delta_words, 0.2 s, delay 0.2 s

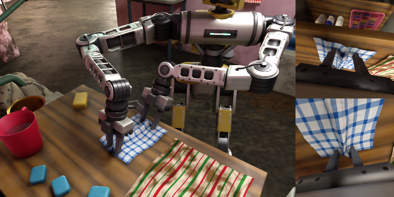R -121 532 450, -14 97 -17, 76 0 -66, 31. L -8 530 561, -35 87 -35, 72 0 -70, 47. Camera 547, -1 60 80, 100 2 0

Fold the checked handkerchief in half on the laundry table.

R left 3 down 6 near 2 tipaway 0 close 19 L right 1 down 5 away 1 tipaway 1 tipright 1 close 19
